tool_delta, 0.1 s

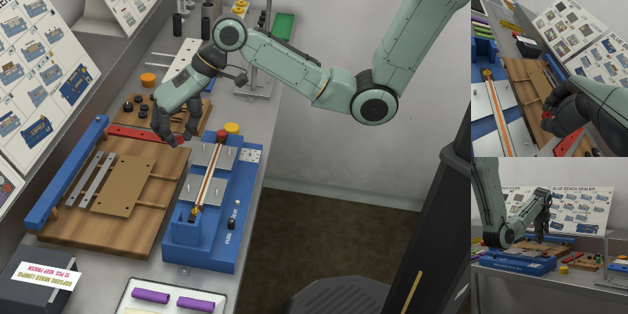R -97 732 929, 0 100 1, -92 0 -39, 15, tips 19 38 149, 31 72 150, 8 73 150, -13 52 67. Base. Camera 855, 3 65 76, 100 -4 0

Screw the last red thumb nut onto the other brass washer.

R553507499500501502485t502516495i498492497m500492497r500500500 B500500500
